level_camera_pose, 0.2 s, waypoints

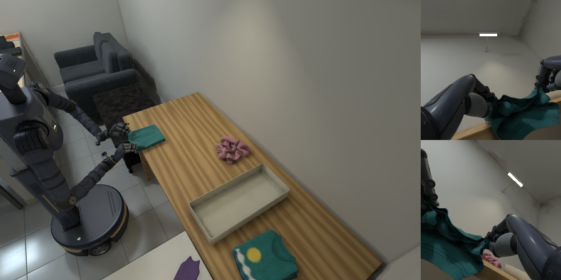R -488 1047 1026, 82 24 52, 21 -97 13, 0, tips 15 38 125, 22 52 126, 2 47 125, -12 47 122, -27 49 110. L -573 1047 1163, 97 19 -14, -20 97 -13, 0, tips 15 -39 124, 22 -50 126, 3 -46 125, -12 -47 122, -28 -87 110. Base. Camera 1896, 0 69 72, 100 0 0
R378762506582524552521403513000t500500500i500500500m500500500r500500500l500500500 L357762541597519486480597487000t500500500i500500500m500500500r500500500l500500500 B500500500

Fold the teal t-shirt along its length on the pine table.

R378761507582525552522403513000t505539478i496475487m503490494 L357761541597519485479597486000t506462478i496524488m502511494l500501500
